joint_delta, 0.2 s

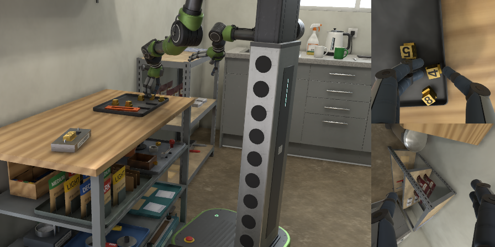R joints -3 -34 125 -32 -82 -14, 370 -296 167, 75 -19 -64, 61 58 54, 126, tips 0 -75 146, 12 74 147, -12 74 147. L joints -29 14 66 31 -57 106, 519 -58 35, 16 7 -99, 5 -100 -7, 34, tips 0 26 146, 12 -25 147, -12 -24 146. Torso joints 789. Base. Camera -626 1486 450, 50 -82 -28, -85 -53 4

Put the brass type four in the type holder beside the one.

R500501500500499500500t500500500i500500500m500500500 L501500499500500499499t500500500i500500500m500504501 B500500500
